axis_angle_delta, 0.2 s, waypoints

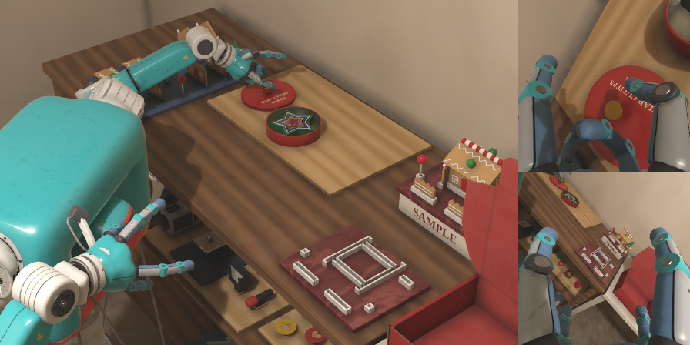R 310 -175 323, 32 91 -28, 94 -34 -5, 126, tips 0 -73 123, 72 0 123, 0 72 123, -72 0 123. L 182 792 70, 66 43 -62, 55 -83 1, 69, tips 0 40 123, 73 0 123, 0 -42 124, 17 0 79. Camera 813 -1088 1204, -27 76 -59, 95 31 -3

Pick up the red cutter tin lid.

right position: 0.0 0.0 0.0
left position: 0.0 0.0 -1.3; gripper: 6.8; thumb: 0.0 0.0 0.0; middle: 0.0 0.1 0.0; ring: 0.0 0.0 0.0
